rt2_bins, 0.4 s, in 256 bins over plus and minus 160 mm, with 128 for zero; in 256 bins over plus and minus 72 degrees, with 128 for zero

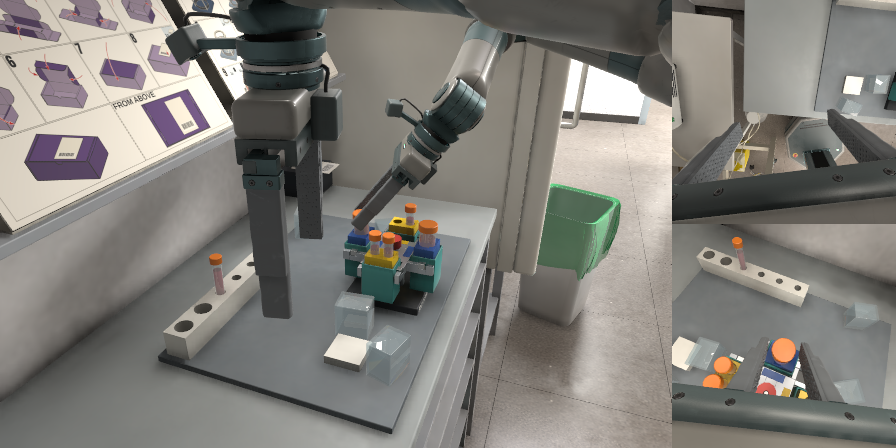R 628 -255 1058, 62 2 -79, 2 -100 -1, 47. L 635 204 1231, 0 0 -100, 0 -100 0, 128. Base. Camera 523 620 1484, 15 -88 -45, -99 -16 -2

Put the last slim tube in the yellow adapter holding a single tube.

0 149 140 157 128 129 125 162 128 128 128 128 128 128 0 128 128 128
